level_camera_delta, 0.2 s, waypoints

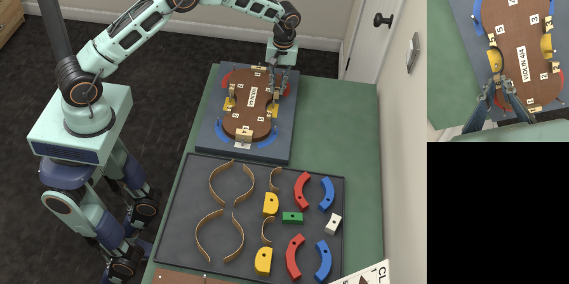R 216 1055 1182, 0 100 0, -98 0 20, 17. Base. Camera 1150, 0 75 66, 100 0 0

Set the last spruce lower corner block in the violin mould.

R498509502501500500491
